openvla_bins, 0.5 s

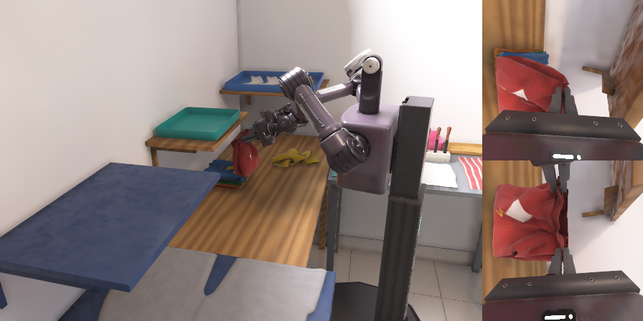R 46 -141 1908, -90 42 14, -44 -85 -28, 3. L 17 -93 1795, -84 27 47, -44 -85 -29, 5. Base. Camera 1624, -3 -92 -39

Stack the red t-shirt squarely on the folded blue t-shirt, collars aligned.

114 145 139 128 133 128 5 111 144 140 128 135 127 11 128 128 128
